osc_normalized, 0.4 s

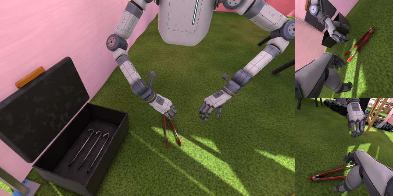R 287 -13 126, -36 6 -93, 16 99 0, 79, tips 15 0 124, 21 93 125, 4 94 125, -13 94 122, -28 93 107. L 298 207 158, 25 8 -97, -35 94 -1, 57, tips 15 -10 124, 21 -83 125, 4 -83 126, -12 -83 122, -28 -85 109. Camera 905 53 760, -72 -19 -67, -26 96 1

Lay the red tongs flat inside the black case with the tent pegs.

[-0.167, -0.002, -0.129, 0.008, 0.027, 0.023, -0.64, 0.000, 0.000, 0.000, 0.000, 0.000, 0.000, 0.000, 0.000, 0.000, 0.000, 0.000, 0.000, 0.000, 0.000, 0.000, 0.000, 0.003, 0.004, 0.000, 0.000, 0.000, -0.19, 0.000, 0.000, 0.000, 0.000, 0.000, 0.000, 0.000, 0.000, 0.000, 0.000, 0.000, 0.000, 0.000, 0.000, 0.000]
